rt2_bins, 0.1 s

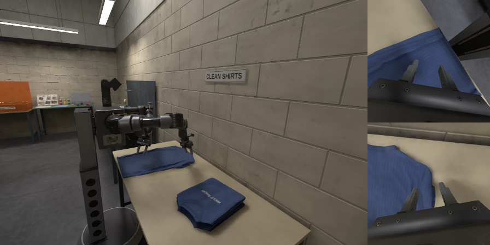R 646 -228 121, 36 6 -93, 31 -95 6, 52. L 268 -67 127, -43 -30 -85, -68 73 9, 52. Base. Camera -88 -1366 722, 50 83 -24, 86 -51 2

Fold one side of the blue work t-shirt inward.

0 128 128 122 130 126 118 135 116 118 122 124 130 120 135 128 128 128
